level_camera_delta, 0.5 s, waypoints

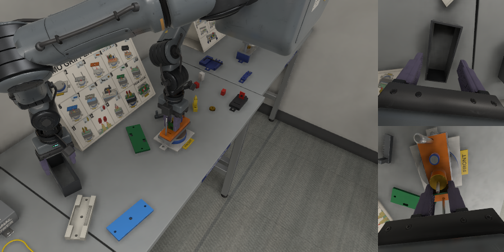R 4 776 809, 1 100 0, 84 0 -54, 29. L -336 781 610, -1 100 0, -78 -1 -62, 70. Base. Camera 858, 6 69 72, 100 -8 0

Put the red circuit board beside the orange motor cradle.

R500499500500500500510 L500500500 B500500500
